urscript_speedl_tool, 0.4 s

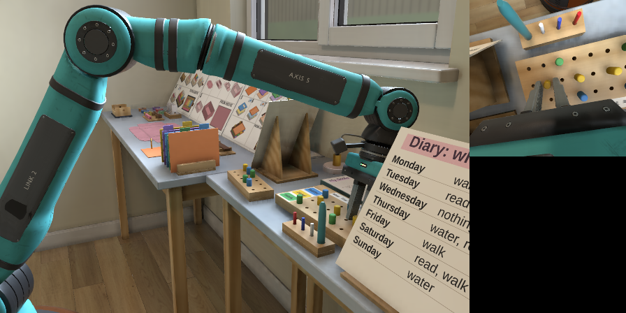R 241 360 780, -25 96 -12, -42 0 91, 21. Camera 404, 0 28 96, 100 2 0

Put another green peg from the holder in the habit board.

speedl(in_tool([0.010, -0.001, -0.035, 0.00, 0.00, 0.00]), a=5)
rq_move(205)
